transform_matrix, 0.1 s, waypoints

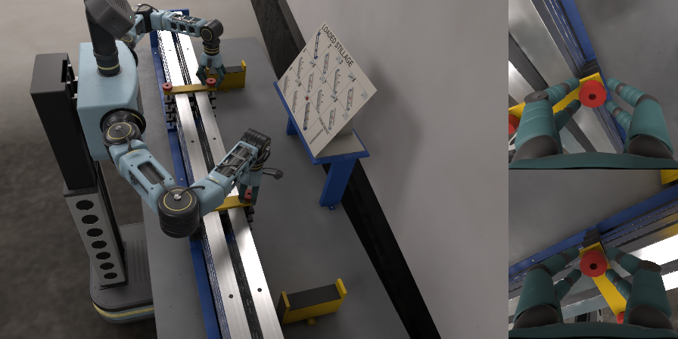R 414 -292 264, 0 0 -100, -41 -91 0, 37, tips 19 -27 131, 19 26 131, -19 26 131, -19 -26 131. L 405 307 264, 0 0 -100, 92 -39 0, 36, tips 19 25 130, 19 -27 131, -19 -27 131, -19 26 131. Base. Camera 148 -1061 1265, 23 64 -74, 96 -25 8
right matrix: 0.914 -0.406 -0.003 0.414 -0.406 -0.914 -0.001 -0.292 -0.003 0.002 -1.000 0.264; gripper: 0.037; thumb: 0.019 -0.027 0.131; index: 0.019 0.026 0.131; middle: -0.019 0.026 0.131; ring: -0.019 -0.026 0.131
left matrix: 0.385 0.923 -0.002 0.405 0.923 -0.385 0.002 0.307 0.001 -0.003 -1.000 0.264; gripper: 0.036; thumb: 0.019 0.025 0.130; index: 0.019 -0.027 0.131; middle: -0.019 -0.027 0.131; ring: -0.019 0.026 0.131
base: 0.000 0.000 0.000

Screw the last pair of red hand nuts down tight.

right matrix: 0.868 0.497 -0.002 0.415 0.497 -0.868 -0.003 -0.292 -0.003 0.002 -1.000 0.266; gripper: 0.036; thumb: 0.019 -0.026 0.131; ring: -0.019 -0.027 0.131
left matrix: -0.519 0.854 -0.004 0.404 0.854 0.519 -0.001 0.307 0.001 -0.004 -1.000 0.265; gripper: 0.035; thumb: 0.019 0.026 0.130
